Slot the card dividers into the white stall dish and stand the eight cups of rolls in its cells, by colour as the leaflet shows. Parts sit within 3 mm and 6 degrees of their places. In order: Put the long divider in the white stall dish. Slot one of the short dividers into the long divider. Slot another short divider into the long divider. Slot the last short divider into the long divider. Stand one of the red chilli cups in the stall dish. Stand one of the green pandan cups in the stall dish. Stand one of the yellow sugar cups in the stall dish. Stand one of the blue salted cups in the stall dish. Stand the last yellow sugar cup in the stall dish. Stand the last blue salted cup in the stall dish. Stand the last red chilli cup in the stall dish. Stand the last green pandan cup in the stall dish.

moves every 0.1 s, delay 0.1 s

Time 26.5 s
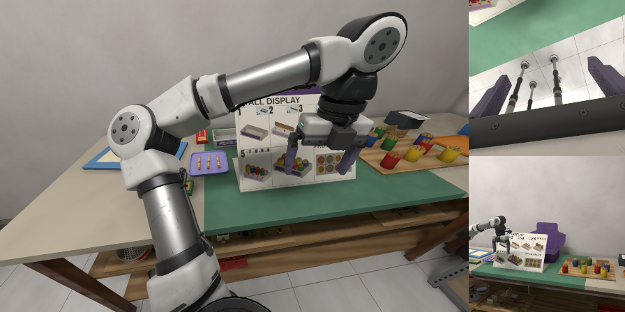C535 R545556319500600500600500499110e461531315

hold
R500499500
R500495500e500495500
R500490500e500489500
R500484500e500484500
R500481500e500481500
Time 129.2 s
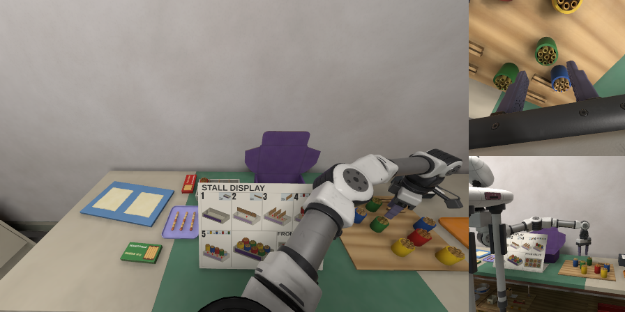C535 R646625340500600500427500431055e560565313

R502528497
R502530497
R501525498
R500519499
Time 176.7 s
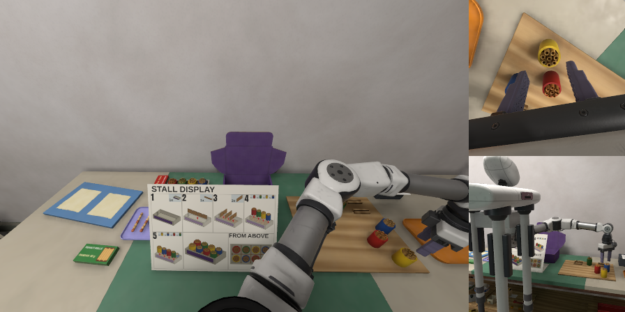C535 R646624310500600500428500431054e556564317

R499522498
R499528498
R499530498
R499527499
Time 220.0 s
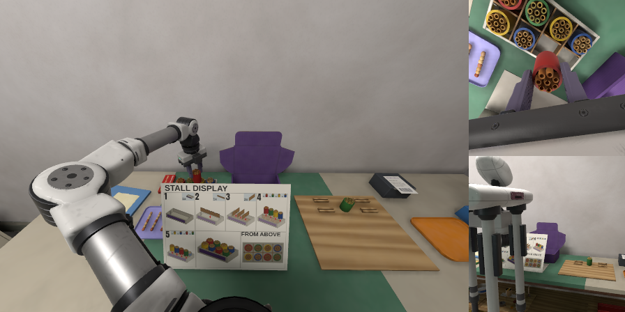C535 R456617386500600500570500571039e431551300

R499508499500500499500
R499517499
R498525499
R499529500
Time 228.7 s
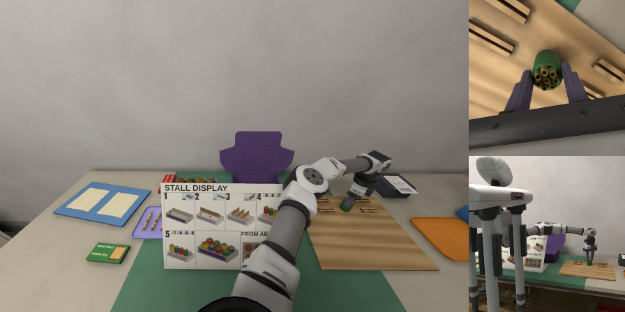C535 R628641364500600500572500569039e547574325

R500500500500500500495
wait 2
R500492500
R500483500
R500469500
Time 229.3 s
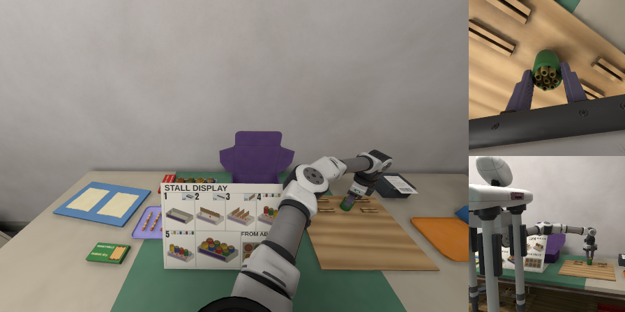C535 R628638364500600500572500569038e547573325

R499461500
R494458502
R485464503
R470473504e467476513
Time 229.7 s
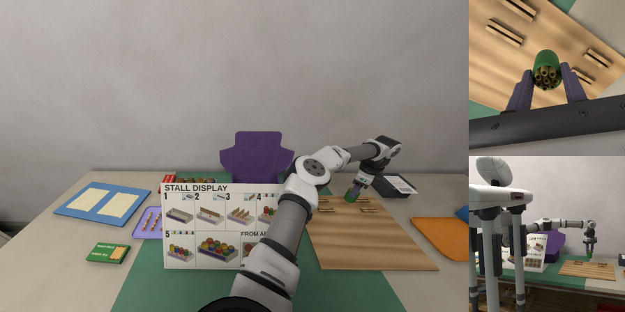C535 R625622364500600501572499569038e543565326

R455481505
R445490507499499500500
R442496507
R442499507
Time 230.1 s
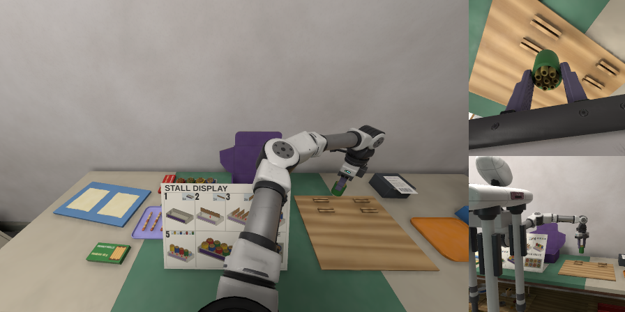C535 R605617367501600501572499570038e521557333

R442500507
R442500507
R442501507
R442500507
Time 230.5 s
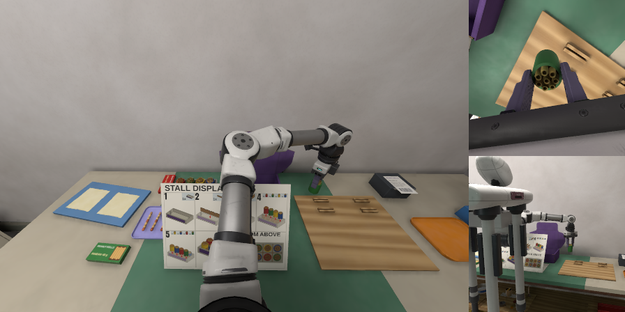C535 R581617370500600501572499570038e498553335

R442500507
R443500507499499500500e453493490
R443501507
R443500507
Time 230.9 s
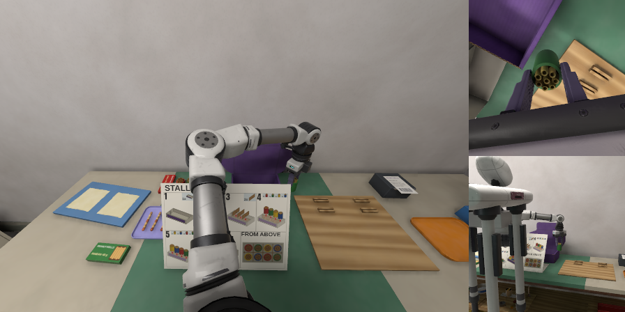C535 R557617373500600500571500570038e478551331

R442500507
R442500507
R443500507
R443500507500499500500
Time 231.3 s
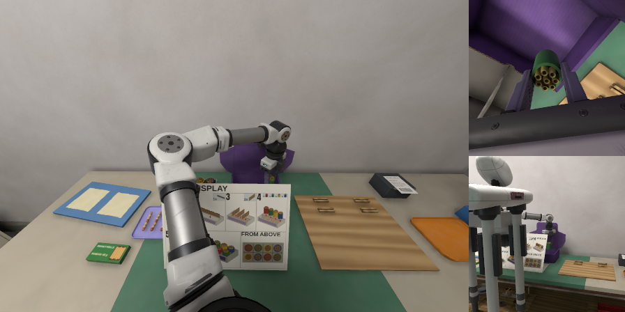C535 R533617377500600500571500570038e460550325

R443501507
R442501507
R443500508
R443500508
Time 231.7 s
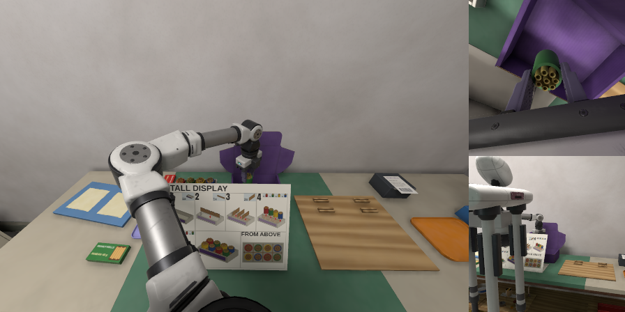C535 R509618380500600500571500571038e446552316

R443500508
R442501507
R443501507
R447500507500499500500
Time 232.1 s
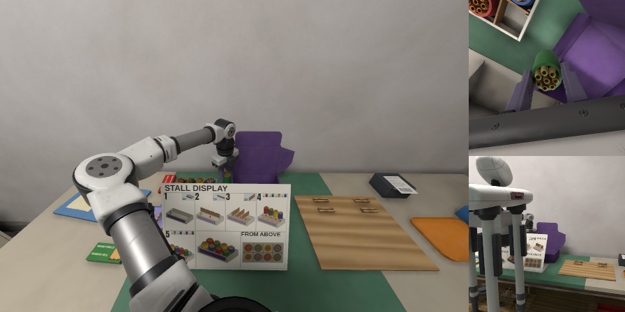C535 R485618383500600500571500571038e436554308

R453500506e488500486
R464500504
R476500503
R488500502
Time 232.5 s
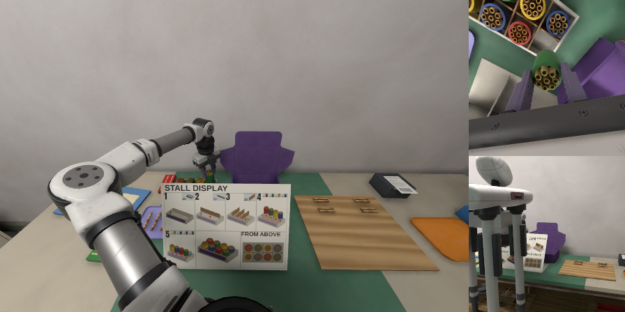C535 R470618385501600500570499571038e432554304

hold
hold
hold
R501508500
R501517501500500501500
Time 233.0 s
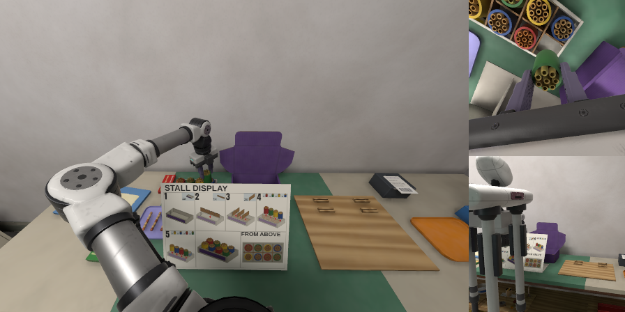C535 R469619385500600500570500571038e432555304

R500526501
R500531502
R500533501
R501532500
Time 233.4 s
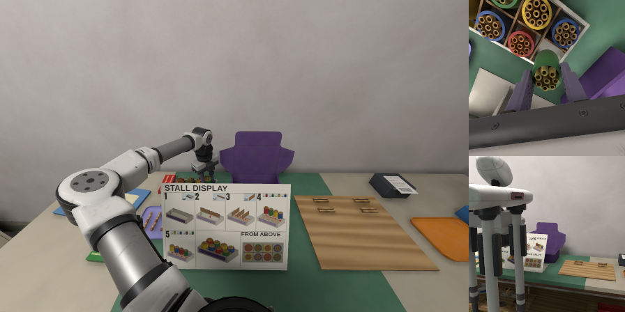C535 R469631386499600500570501571038e431560305

R501528499
R501524500
R500518500
R500513500
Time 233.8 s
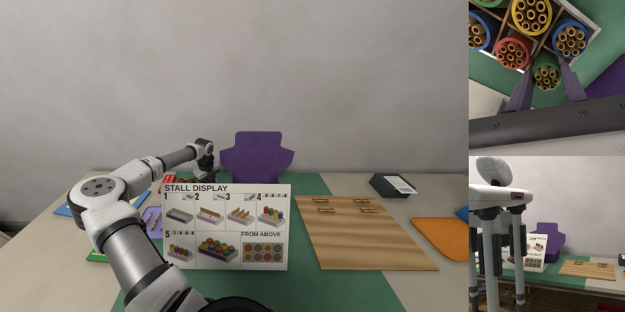C535 R469641386499600500570501571038e431565306

hold
R500502500
hold
hold
R500500500
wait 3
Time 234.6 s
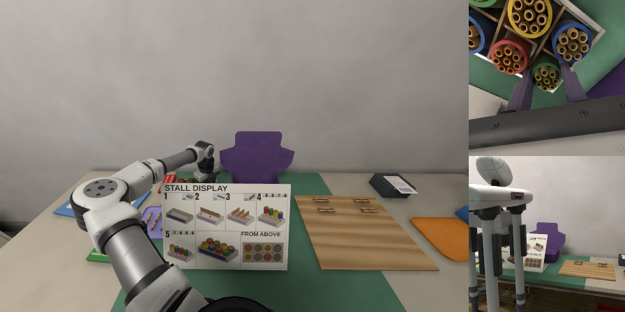C535 R469642386499600500570500571038e431566307

R500500500500500500511
hold
hold
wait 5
R500495500
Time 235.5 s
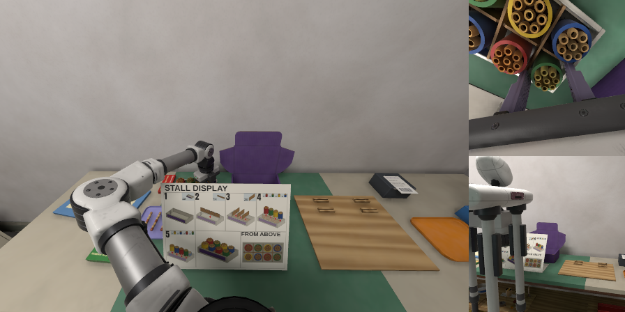C535 R469642386499600500570500571049e431566307

R500488500500500499500
R500476500
R499466500
R498457498
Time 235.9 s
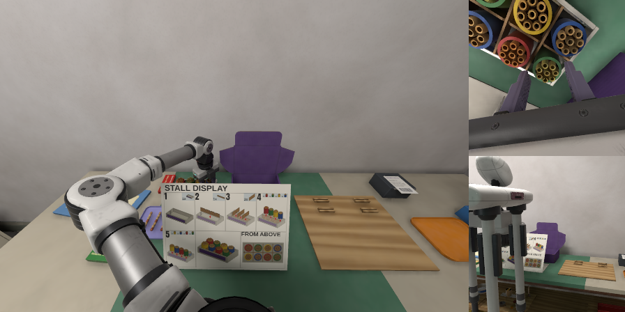C535 R469634386500600500570500571049e431562305

R496454496500500500534
R492458491
R490466487499500500540
R489479486500500500540
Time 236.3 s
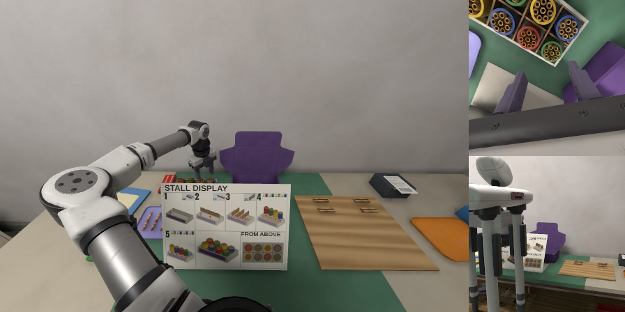C535 R466616382500600500570500571073e430553300

R492491488500500500527
R495498493
hold
hold
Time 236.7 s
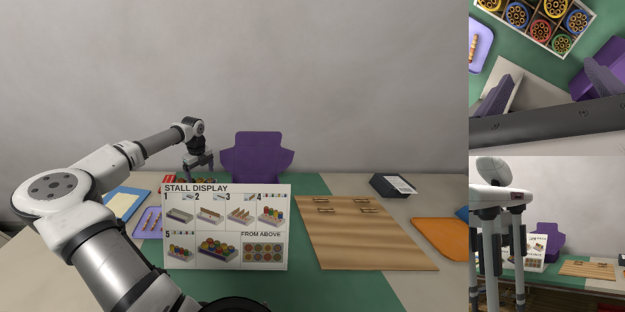C535 R464614379500600500570500571100e428552297

hold
hold
hold
R499501501
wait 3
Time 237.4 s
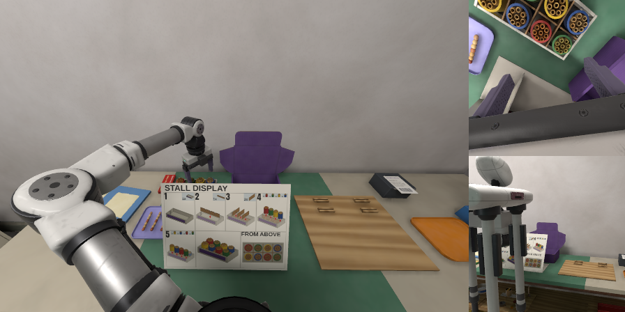C535 R463614379500600500570500571100e428552297

hold
hold
hold
hold
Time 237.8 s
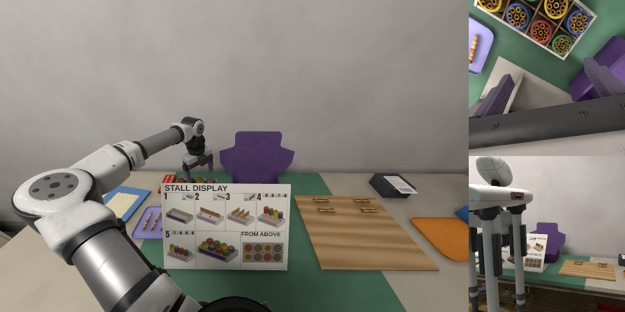C535 R463614379500600500570500571100e428552297

hold
hold
hold
hold
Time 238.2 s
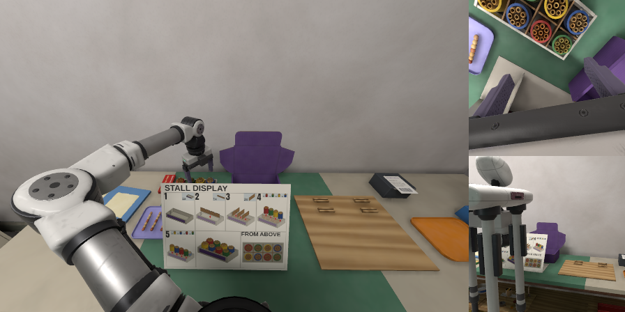C535 R463614379500600500570500571100e428552297

done
